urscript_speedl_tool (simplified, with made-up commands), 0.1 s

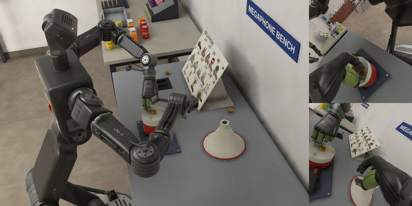R 54 961 1216, 6 98 20, 33 -21 92, 19, tips 15 30 124, 24 64 125, 6 64 125, -10 40 66, -21 39 59. L -120 1043 1394, -1 100 0, 5 1 100, 14, tips 16 -30 124, 25 -59 125, 5 -59 125, -10 -43 56, -22 -42 51. Base. Camera 1163, -5 59 80, 100 8 0

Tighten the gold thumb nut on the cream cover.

right: speedl(in_tool([0.000, 0.000, 0.000, 0.00, 0.00, 0.00]), a=5)
right: rq_move(203)
right: set_thumb([0.000, 0.000, 0.000])
right: set_index([0.000, 0.000, 0.000])
right: set_middle([0.000, 0.000, 0.000])
right: set_ring([0.000, 0.000, 0.000])
right: set_little([0.000, 0.000, 0.000])
left: speedl(in_tool([0.003, 0.000, -0.004, -0.04, -0.01, 2.07]), a=5)
left: rq_move(255)
left: set_thumb([0.000, 0.000, 0.000])
left: set_index([0.000, 0.000, 0.000])
left: set_middle([0.000, 0.000, 0.000])
left: set_ring([0.000, 0.000, 0.000])
left: set_little([0.000, 0.000, 0.000])
set_base([0.000, 0.000, 0.00])
